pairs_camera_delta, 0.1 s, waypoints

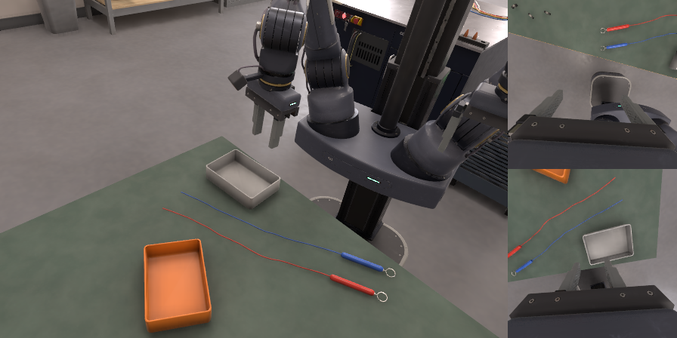R 25 -72 787, -12 76 64, -62 -56 55, 45. L 394 -18 645, -9 76 64, -79 -44 42, 110. Camera 630, 8 -76 -64

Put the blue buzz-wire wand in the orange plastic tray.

R: position x=+38 y=+27 z=-18 rotation rx=-1.5 ry=+6.4 rz=+7.0 grip=-3 | L: position x=+47 y=+6 z=-1 rotation rx=+0.0 ry=+0.1 rz=-0.1
